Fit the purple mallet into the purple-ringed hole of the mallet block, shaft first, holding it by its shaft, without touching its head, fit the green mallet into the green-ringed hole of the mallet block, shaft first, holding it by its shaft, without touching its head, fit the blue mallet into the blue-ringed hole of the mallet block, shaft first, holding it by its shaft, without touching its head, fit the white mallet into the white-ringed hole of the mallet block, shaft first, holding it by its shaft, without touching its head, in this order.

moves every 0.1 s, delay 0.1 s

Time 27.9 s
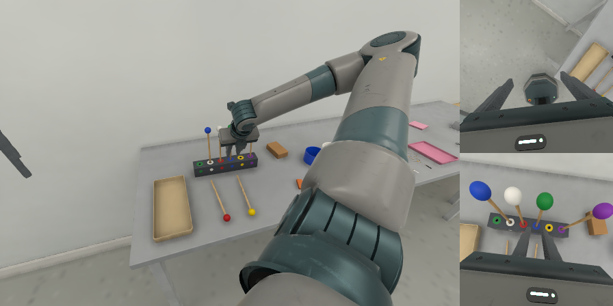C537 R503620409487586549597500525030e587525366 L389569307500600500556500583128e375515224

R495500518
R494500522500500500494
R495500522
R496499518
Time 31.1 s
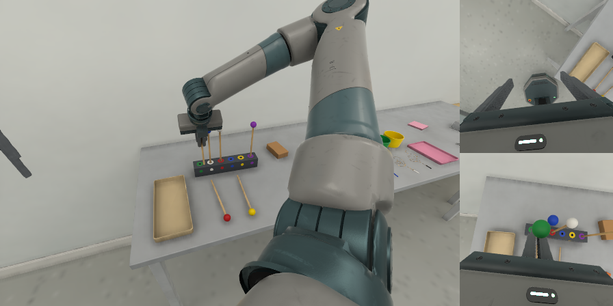C537 R471605403488587549597499525006e556509373 L389569307500600500556500583128e376515224

R488506522
R494508516
R497510508
R499509503
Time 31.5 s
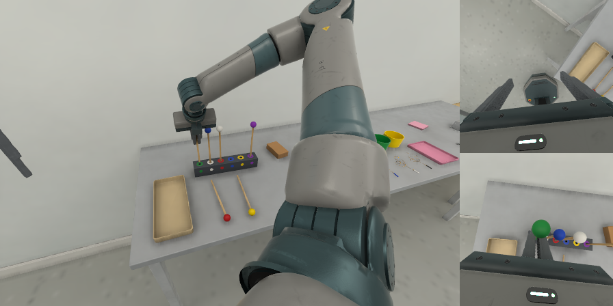C537 R468607409488587548597500525006e552510374 L389568307500600500556500583128e376515224

R500506500
hold
hold
hold
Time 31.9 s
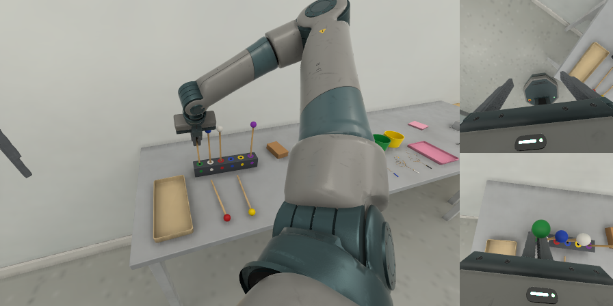C537 R468609410487587548597500525006e552511375 L389568307500600500556500583128e376515224

hold
R501501498
R501503498
R501505499
R501506499
R501506499
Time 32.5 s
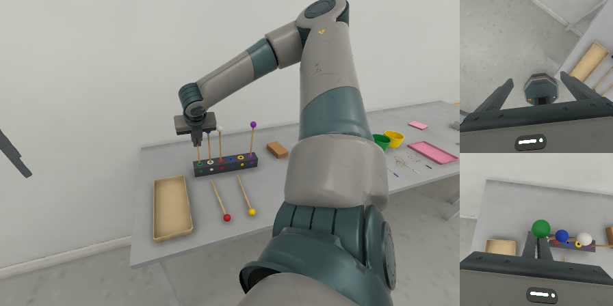C537 R468610410488587548597500525006e551511375 L389569307500600500556500583128e376515224

R501506498
R500506498
R500506498
R500506499
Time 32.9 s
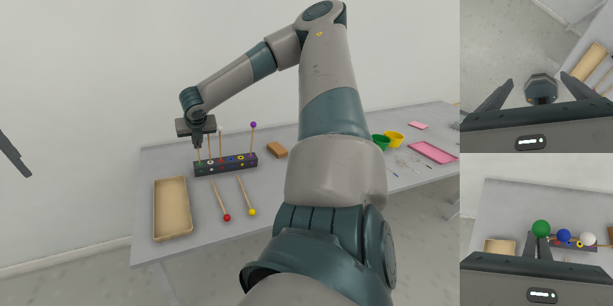C537 R468613410488587548597500525006e551512376 L389569307500600500556500583128e376515224

R500506499
R501506499
R501506499
R501506498
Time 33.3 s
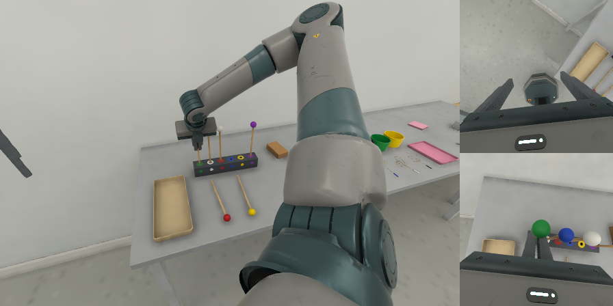C537 R468615410488587548597500525006e550513376 L389569307500600500556500583128e376515224

R500507498
R500507498
R500506499
R500506499
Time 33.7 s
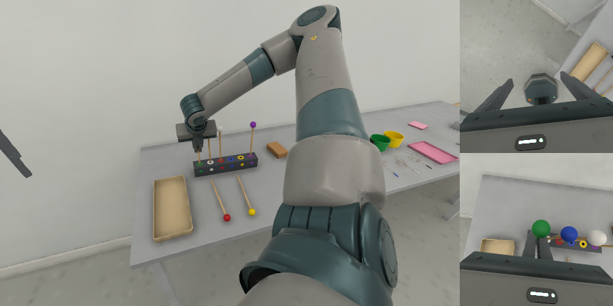C537 R468618410488587548597500525006e549515377 L389569307500600500556500583128e376515224

R501506499
R501506499
R501506499
R500505498
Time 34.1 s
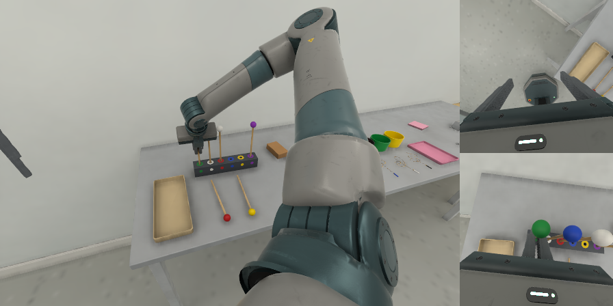C537 R468620410488587548597500525006e548516378 L389569307500600500556500583128e376515224

hold
hold
hold
hold
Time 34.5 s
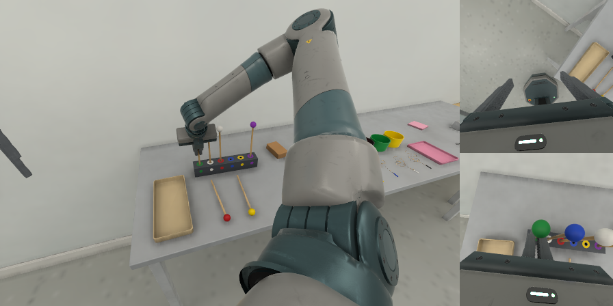C537 R468621410488586549597499525006e548516378 L389568307500600500556500583128e376515224

R500499499500500500500
hold
hold
hold
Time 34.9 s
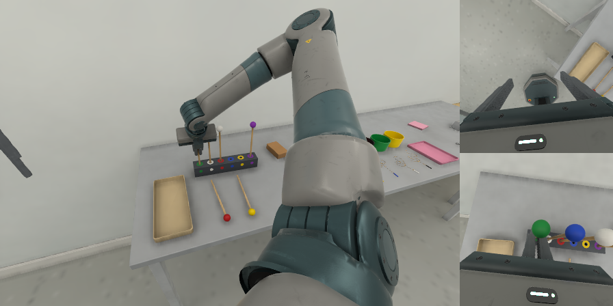C537 R468621410488586549597499525006e547516378 L389569307500600500556500583128e376515224

hold
hold
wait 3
R500499499500500500524
hold
